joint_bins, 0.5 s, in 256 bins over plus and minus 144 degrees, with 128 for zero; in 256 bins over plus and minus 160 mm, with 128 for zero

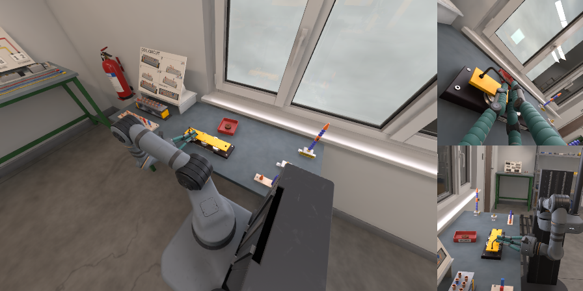R joints 33 -36 66 113 -105 111 -127, 420 -350 72, -30 -95 1, 0 1 100, 11. Torso joints 628. Base. Head -59 49. Camera -20 102 669, 34 -56 -75, -86 -51 0

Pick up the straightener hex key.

128 128 128 128 128 128 128 51 128 128 128 128 128 128
